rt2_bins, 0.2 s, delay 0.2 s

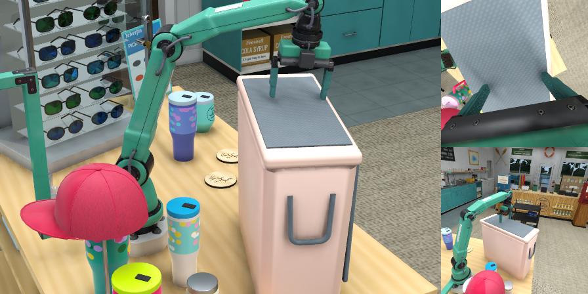R 229 328 1271, -5 -7 -100, 39 92 -8, 110. Camera 1552 -576 1917, -79 42 -44, 47 89 1

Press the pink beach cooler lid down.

0 124 123 150 160 106 127 0
